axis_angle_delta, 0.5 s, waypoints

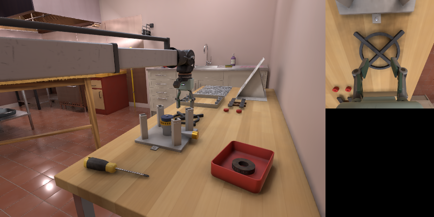R 1034 -226 70, -1 0 -100, 1 100 0, 58. Base. Camera 239 -508 311, 85 44 -28, 44 -90 -4

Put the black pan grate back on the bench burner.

position: 0.1 0.0 -5.4; rotation: 0.66 -0.75 0.04 0.2
base: 0.0 0.0 0.0
